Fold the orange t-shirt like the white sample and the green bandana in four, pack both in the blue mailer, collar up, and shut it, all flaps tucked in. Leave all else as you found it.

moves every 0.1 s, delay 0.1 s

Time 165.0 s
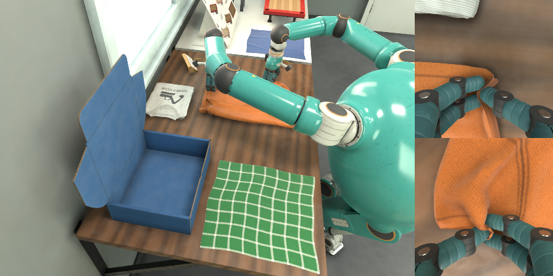C546 R576699531500600500432500426000t500497640i512508644m488507644e645645559 L510700521500600500515500599000t500504640i512493644m488492644e521637448

Rt500512494i500486494m500487494 L500502498t500484492i500516493m500516493
R500502500 L499502497t500482490i500517492m500518492
Rt500518489i500481491m500482491 L499503497t500479487i500519490m500520490
Rt500519488i500480490m500481490 L499503497t500478486i500520489m500521489
Rt500520488m500481490 Lm500521489
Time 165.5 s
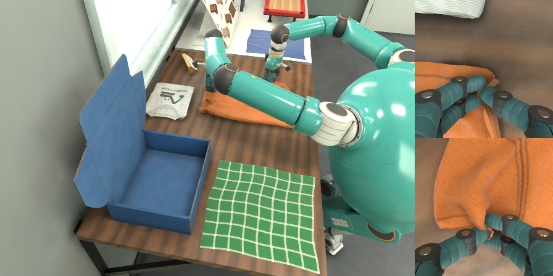C546 R576699531500600500432500426000t500498640i512507644m488506644e645645559 L510700520500600500515500599000t500504641i512494644m488492645e521636447

Rt500520487i500480490m500481490 Li500520489
hold
Ri500479489m500481490
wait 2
R501501502500499500500t500520487
R501500503
R501498503 L500501500500500500500
R502496504 L500500500
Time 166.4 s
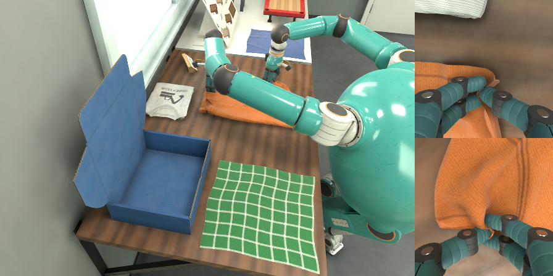C546 R576699532500600500433500426000t500499640i512507644m488504644e645645559 L510700520500600500515500599000t500504641i512494644m488492645e521636447

R503494505 L500499500501500500500
R503492505500499500500e505493502 L500498501
R503491504m500481489e503491501 L500496501501500500500
R503489505500499500500 L500495501
R503488505500499500500i500478489 L500495501501500500500
